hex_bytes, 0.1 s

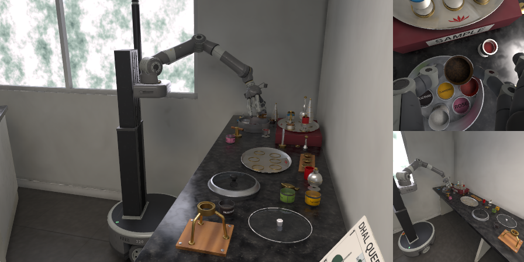R 412 475 2005, 37 86 -34, -57 -8 -82, 49, tips 0 -37 176, 30 101 173, 0 35 178, -30 101 174. Base. Camera 604, 0 29 96, 100 1 0

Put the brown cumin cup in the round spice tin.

7E07DD831800800800C6A800800800800800800800800800800800800800800800
